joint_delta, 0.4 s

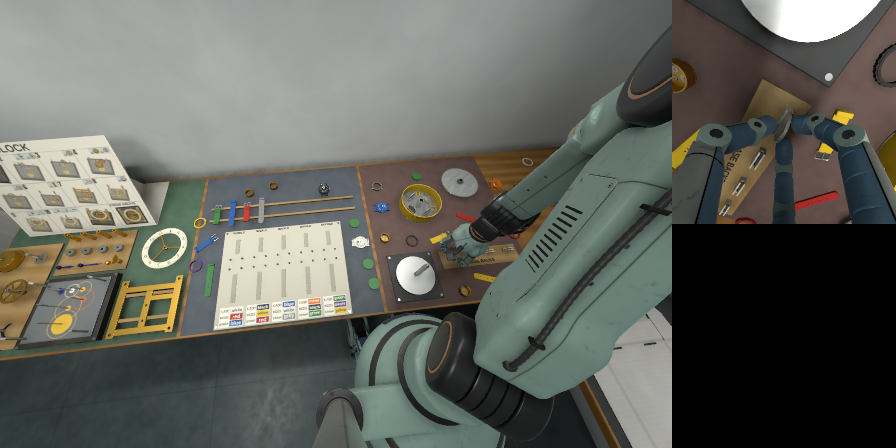R joints 36 26 139 25 10 -60, 238 -191 838, 0 -1 -100, 100 0 0, 18, tips 0 -17 146, 15 8 146, -15 9 147. Torso joints 280. Base. Head -6 63. Camera 35 203 1510, 45 -5 -89, -11 -99 0

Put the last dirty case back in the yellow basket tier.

R500500500500500500488t500505500i495497500m505496500 B500500500
